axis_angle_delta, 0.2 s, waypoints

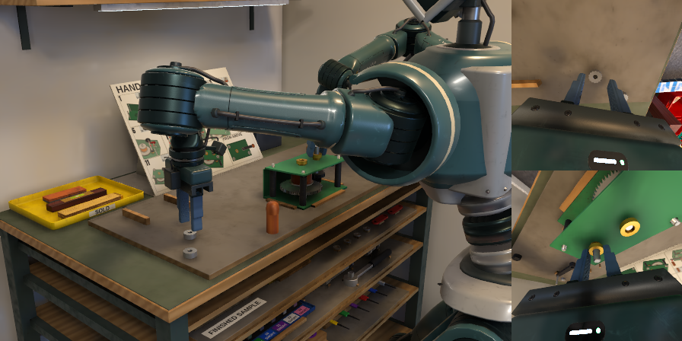R 416 -138 114, 33 -19 -92, 48 88 -1, 25. L 447 260 52, -1 1 -100, -97 26 1, 42. Base. Camera -303 941 490, 61 -72 -32, -76 -65 0

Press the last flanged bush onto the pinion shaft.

right position: -0.1 -0.1 -0.3; rotation: -0.01 0.06 -1.00 9.6; gripper: 0.0
left position: 0.0 0.0 0.0
base: 0.0 0.0 0.0
